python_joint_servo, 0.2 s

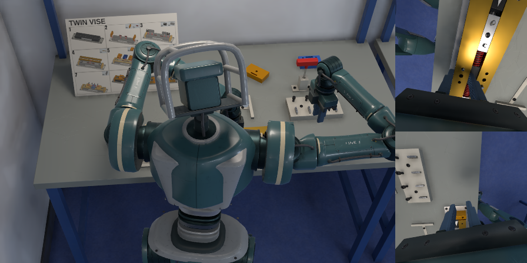R joints 116 83 -104 123 -81 99 109, 338 -362 172, -2 -1 -100, -93 -36 2, 24. L joints 100 0 -106 110 -86 72 29, 284 -71 62, 0 -1 -100, 98 18 -1, 34. Torso joints 399. Base. Camera -848 -90 1409, 65 7 -75, 11 -99 -1
right.servo_j([2.026, 1.457, -1.819, 2.146, -1.411, 1.732, 1.897])
right.gripper.move(0.024)
left.servo_j([1.738, -0.003, -1.842, 1.924, -1.502, 1.249, 0.504])
left.gripper.move(0.034)
torso.move(0.399)
base.move(0.000, 0.000, 0.000)

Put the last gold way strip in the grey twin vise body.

left.servo_j([1.733, -0.004, -1.848, 1.923, -1.510, 1.244, 0.506])
left.gripper.move(0.023)
